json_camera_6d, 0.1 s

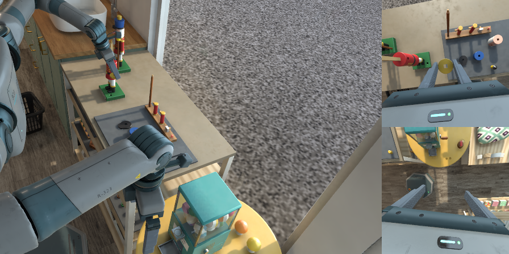R -118 228 750, -16 72 67, 33 68 -66, 128. L -372 -265 1546, 14 60 79, 51 64 -58, 48. Base. Camera 1168, 16 -73 -67
{"right": {"position": [-0.118, 0.228, 0.750], "rotation": [0.931, -0.111, 0.347, 0.326, 0.680, -0.657], "gripper": 0.128}, "left": {"position": [-0.372, -0.265, 1.546], "rotation": [0.849, -0.484, 0.211, 0.508, 0.639, -0.577], "gripper": 0.048}, "base": [0.000, 0.000, 0.000]}

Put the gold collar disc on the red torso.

{"right": {"position": [-0.118, 0.228, 0.749], "rotation": [0.932, -0.111, 0.346, 0.325, 0.680, -0.657], "gripper": 0.128}, "left": {"position": [-0.379, -0.327, 1.552], "rotation": [0.849, -0.484, 0.211, 0.509, 0.643, -0.572], "gripper": 0.038}, "base": [0.000, 0.000, 0.000]}
